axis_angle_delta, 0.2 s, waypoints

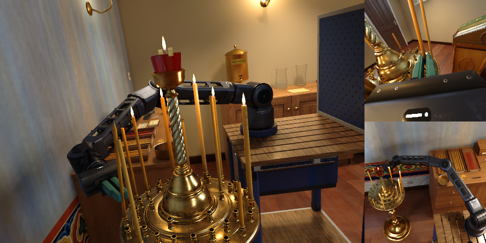R 693 736 177, -64 76 -14, 76 64 0, 7. Camera 508 1255 478, 3 -96 -27, -99 0 -14

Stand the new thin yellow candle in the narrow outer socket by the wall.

position: 0.4 -0.5 -0.1; rotation: 0.76 0.65 0.00 5.4; gripper: 0.0
